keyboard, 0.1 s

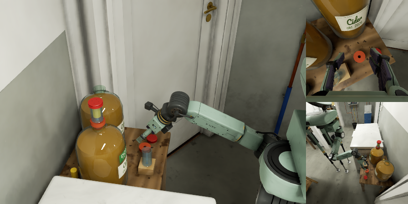R -25 829 958, -47 82 32, 58 1 82, 70. Base. Camera 945, 0 57 82, 100 0 0

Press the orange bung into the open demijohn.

> f9 w2
